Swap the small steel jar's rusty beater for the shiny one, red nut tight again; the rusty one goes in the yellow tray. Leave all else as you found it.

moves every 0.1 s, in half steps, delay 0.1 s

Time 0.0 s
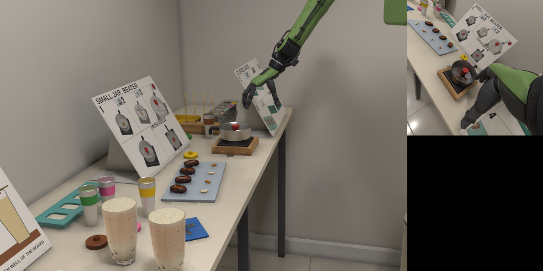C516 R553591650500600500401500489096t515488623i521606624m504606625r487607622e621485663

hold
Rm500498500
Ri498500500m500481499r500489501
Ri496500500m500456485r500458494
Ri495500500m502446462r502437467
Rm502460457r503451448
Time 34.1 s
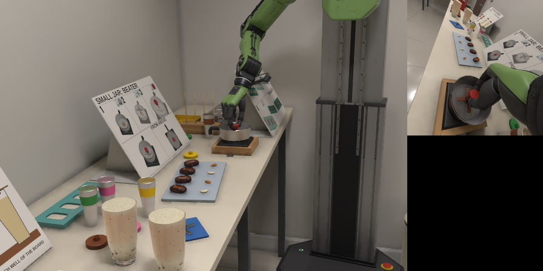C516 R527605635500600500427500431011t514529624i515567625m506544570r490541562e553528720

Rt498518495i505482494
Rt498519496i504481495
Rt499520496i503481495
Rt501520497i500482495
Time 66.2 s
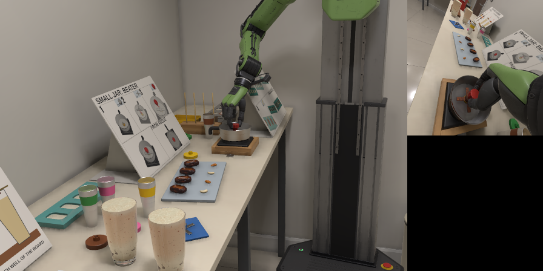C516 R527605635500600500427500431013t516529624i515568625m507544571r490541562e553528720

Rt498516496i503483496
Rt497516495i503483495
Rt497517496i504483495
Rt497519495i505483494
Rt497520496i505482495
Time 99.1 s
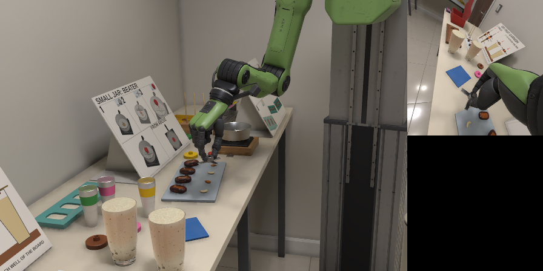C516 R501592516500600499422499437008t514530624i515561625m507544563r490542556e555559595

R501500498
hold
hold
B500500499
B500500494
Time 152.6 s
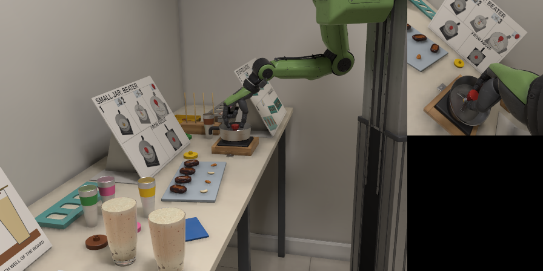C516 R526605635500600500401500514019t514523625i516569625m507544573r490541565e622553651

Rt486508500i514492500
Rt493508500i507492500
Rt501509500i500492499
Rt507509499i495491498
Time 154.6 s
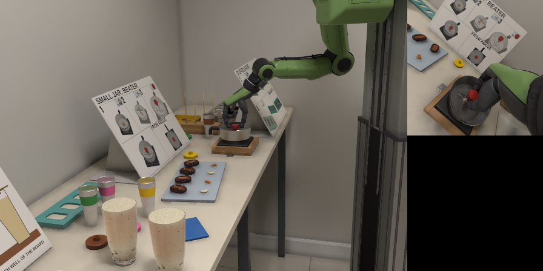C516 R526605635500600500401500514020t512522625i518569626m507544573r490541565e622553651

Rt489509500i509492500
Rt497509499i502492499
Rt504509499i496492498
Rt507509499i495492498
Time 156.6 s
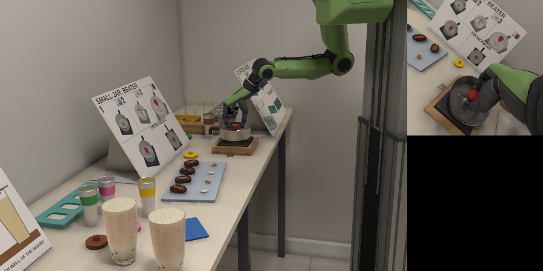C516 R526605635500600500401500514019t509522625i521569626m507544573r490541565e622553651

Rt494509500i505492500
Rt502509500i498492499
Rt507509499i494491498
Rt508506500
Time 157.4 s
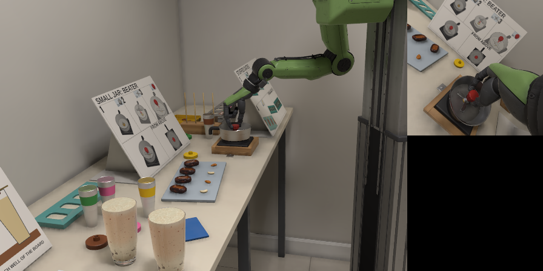C516 R526605635500600500401500514004t501533625i528559626m507544573r490541565e622553650

Rt511504499i494496498
Rt511505499i493496498
Rt511506498i494495498
Rt509507498i495494498
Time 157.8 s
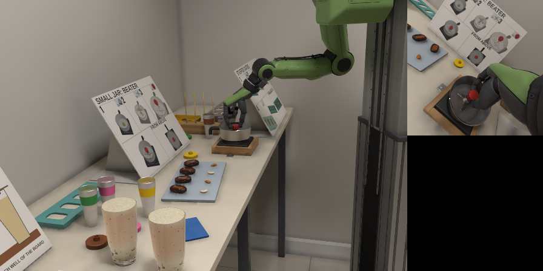C516 R526605635500600500401500514011t508528625i521564626m507544573r490541565e622553650

Rt505500500i496501500
Rt503497500i498503500
Rt502496500i500505500
Rt499497500i503503500
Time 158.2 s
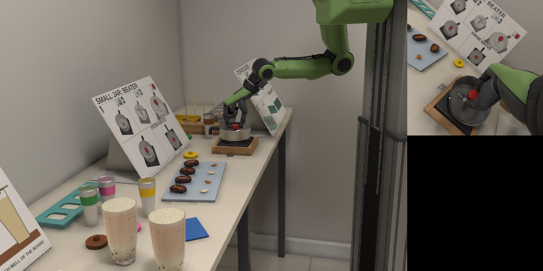C516 R526605635500600500401500514015t514525625i515566626m507545573r490541565e622553651

Rt492499500i509501500
Rt485504500i513496500
Rt485508500i514493500
Rt491509500i508492500
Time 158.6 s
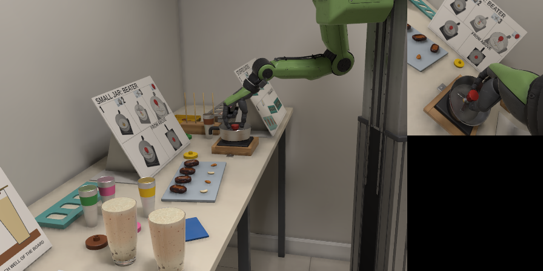C516 R526605635500600500401500514018t506523625i524568626m507545573r490541565e622553651

Rt500509499i501492499
Rt506509499i496491498
Rt507508499i495492498
Rt507504500i496495499
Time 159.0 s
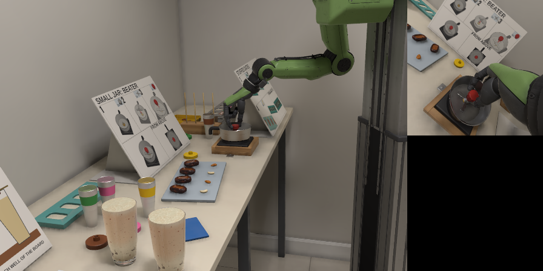C516 R526605635500600500401500514003t500534624i530558625m507545573r490541565e622553651

Rt507503500i495496499
Rt508503500i495497498
Rt509503499i494497498
Rt511504499i494497498
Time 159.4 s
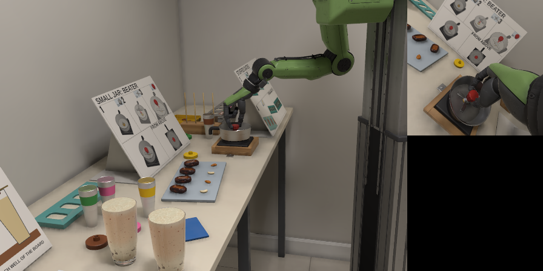C516 R526605635500600500401500514006t501531625i527560626m507545573r490541565e622553651

Rt511504499i493496498
Rt511505499i494495498
Rt510507498i495494498
Rt508508498
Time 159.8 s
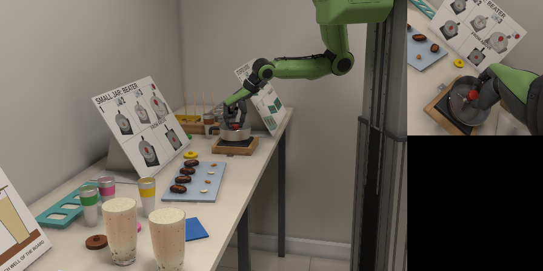C516 R526605635500600500401500514012t509527625i519564626m507545573r490541565e622553650

Rt504499500i497502500
Rt503496500i499505500
Rt501496500
Rt495498500i506502500
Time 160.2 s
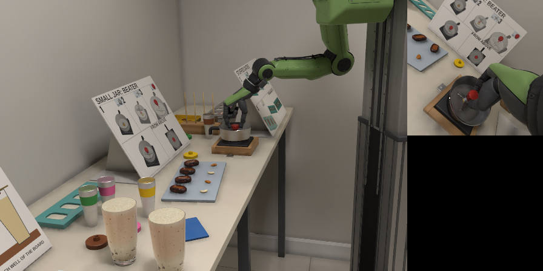C516 R526605635500600500401500514016t514525625i515567626m507545573r490541565e622553651

Rt488502500i512498500
Rt484506500i514494500
Rt488508500i511492500
Rt496508499i504492499
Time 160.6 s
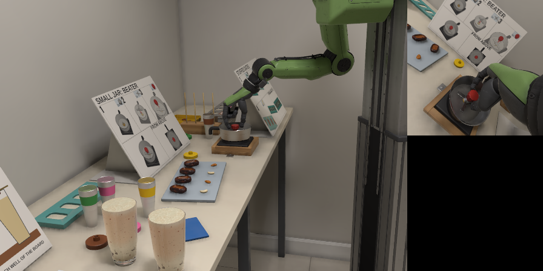C516 R526605635500600500401500514016t503525625i527567626m507545573r490541565e622553651

Rt504509500i498492499
Rt507509499i494492498
Rt507505500
Rt507504500i496496499
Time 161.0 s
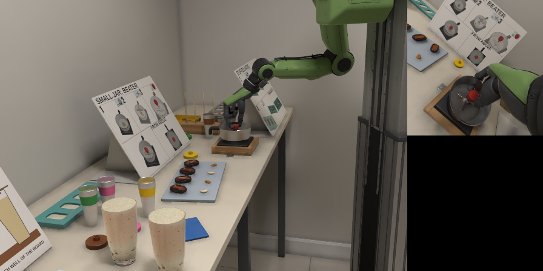C516 R526605635500600500401500514003t500533625i530558625m507545573r490541565e622553651

Rt508503500i496496499
Rt509503499i495497498
Rt510504499i494497498
Rt510504499i493497498
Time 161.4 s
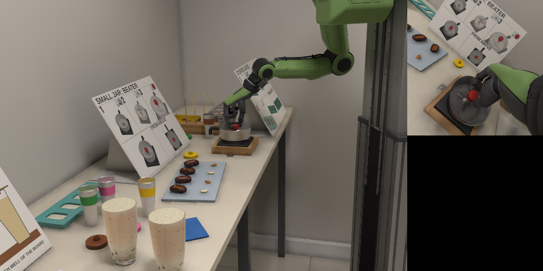C516 R526605635500600500401500514007t502531625i527560626m507545573r490541565e622553651

Rt511505498i493496498
Rt510506498i494495498
Rt509507498
Rt504500500i497501500
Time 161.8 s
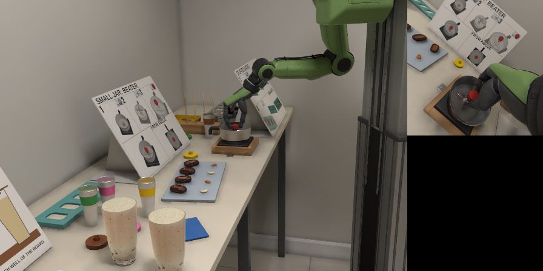C516 R526605635500600500401500514013t511527625i518564625m507545573r490541565e622553650

Rt503497500i499504500
Rt501496500i499505500
Rt497497500i503503500
Rt490500500i509500500
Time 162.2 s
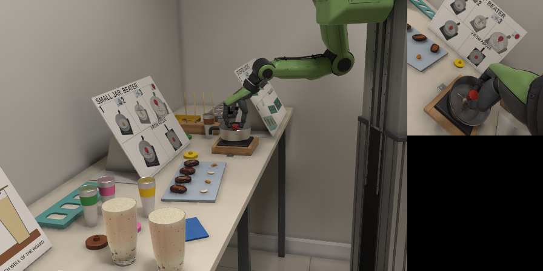C516 R526605635500600500401500514017t515524625i515568625m507545573r490541565e622553651

Rt485505500i514495500
Rt486508500i514492500
Rt493508500i507492500
Rt501509500i500492499
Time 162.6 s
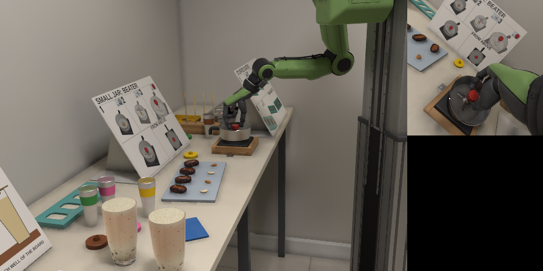C516 R526605635500600500401500514013t499526625i530565626m507545573r490541565e622553651

Rt507509499i495491498
Rt507508499i495492498
Rt507504500i496496499
Rt507503500i495496499
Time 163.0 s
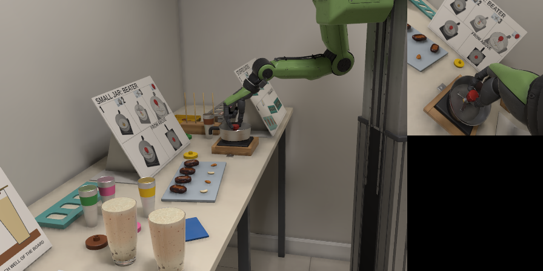C516 R526605635500600500401500514003t500533625i530558625m507545573r490541565e622553651

Rt509503500i495497499
Rt510503499i494497498
Rt511504499i494497498
Rt511505499i493496498
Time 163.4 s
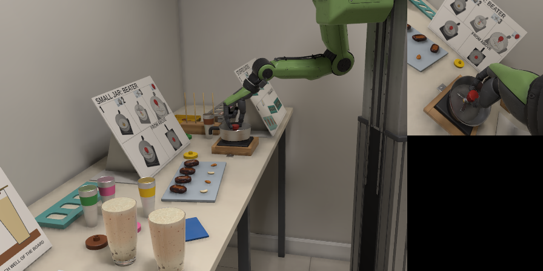C516 R526605635500600500401500514008t503530625i526561626m507545573r490541565e622553650

Rt511506498i494495498
Ri495494498
Rt508508498
Rt504505499i499496499
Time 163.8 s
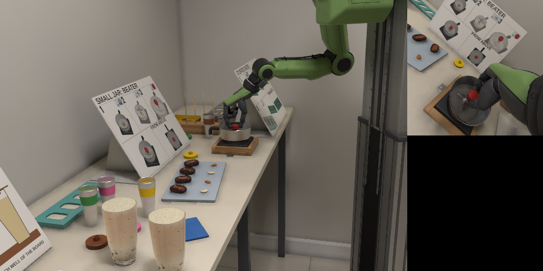C516 R526605635500600500401500514013t512527625i517564626m507545573r490541565e622553651

Rt502499500i499502500
Rt501496500i499505500
Rt501496500
hold
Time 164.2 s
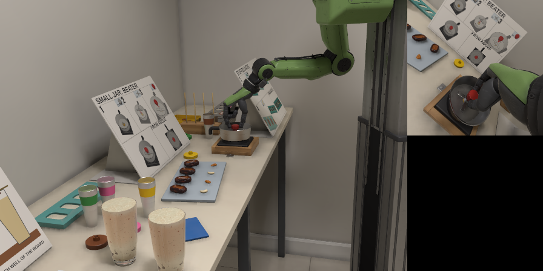C516 R526605635500600500401500514016t514525625i515567626m507545573r490541565e622553651

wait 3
Rt500501500i500501500m500499501
Rm499499501r500499501
Rm499499501
Rt500507500i500494500
hold
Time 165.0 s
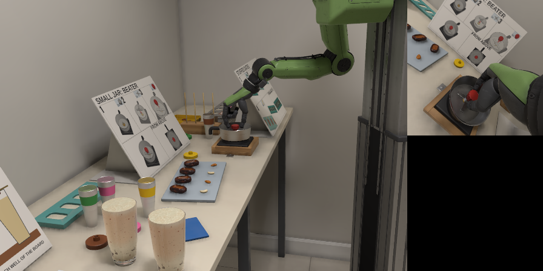C516 R526605635500600500401500514019t515523625i515570626m506543574r490540566e622553651

Rt500506500i500494500
Rt500502499i500498499
Rt501506498i501494498
Rt501509498i501492498m500500497r500500497
hold
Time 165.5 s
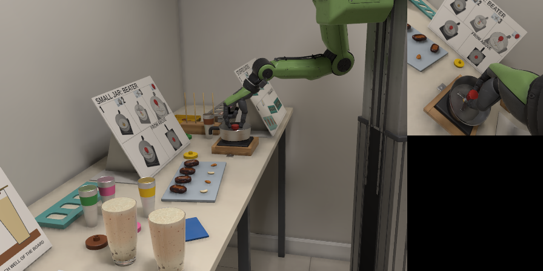C516 R526605635500600500401500514013t515527625i515565625m506543574r490540566e622553651

Rm500500497r500500497
Rm500500497r500500497
Rm500500497
Rm500500497r500501497
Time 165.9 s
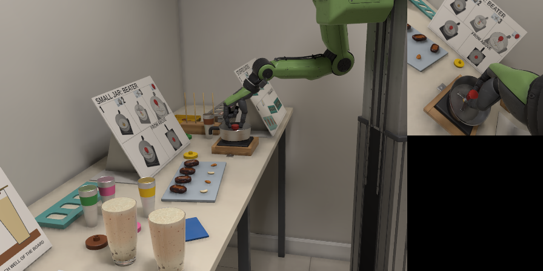C516 R526605635500600500401500514012t515527625i515565626m506543569r490540561e622553651

hold
Rm500501498
Rm500501498r500501499
hold
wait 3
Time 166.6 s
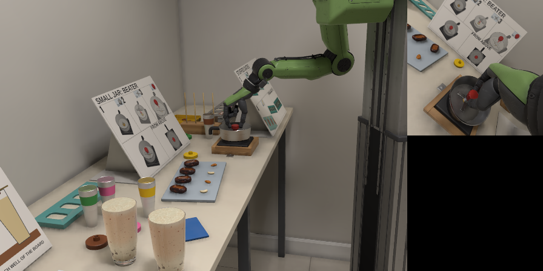C516 R526605635500600500401500514013t515527625i515565626m506544566r490542558e622553651

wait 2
Rt500503499i500497499m500500501r500500501
Rt500496500i500504500m500500502r500500502
Rt498496500i502505500m500500503r500499503
Rt492498500i507503500m500500503
Rt487502500i513498500m500500503r500500502
Rt485507500i514493500r500500502
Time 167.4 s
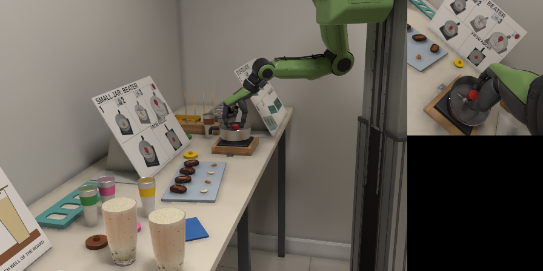C516 R526605635500600500401500514019t509523625i520569626m506544569r490541561e622553651

Rt490508500i509492500
Rt498509500i502492500m500500501
Rt505509500i497491499r500500501
Rt507509500i495491498m500500501
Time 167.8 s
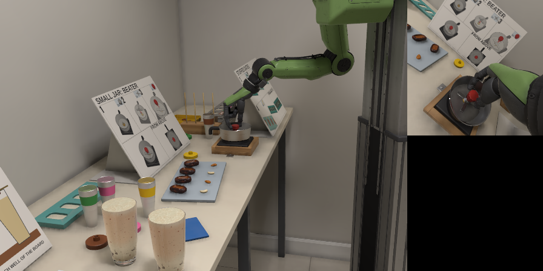C516 R526605635500600500401500514005t498532625i531560626m506544571r490541563e622553651

Rt508505500i496495498m500500501r500500501
Ri496496499
Rt508503499i495497498m500500501
Rt509503499i494497498
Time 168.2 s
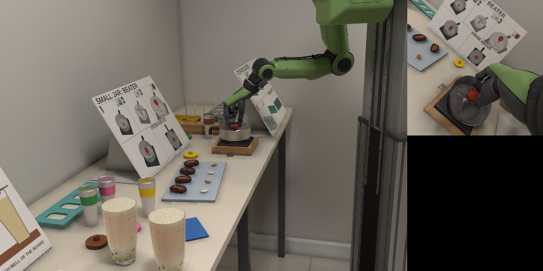C516 R526605635500600500401500514005t501532625i528559626m506544572r490541564e622553651

Rt511503499i493497498
Rt512504499i493496498r500500501
Rt512506498i493495498
Rt511507498i494494498
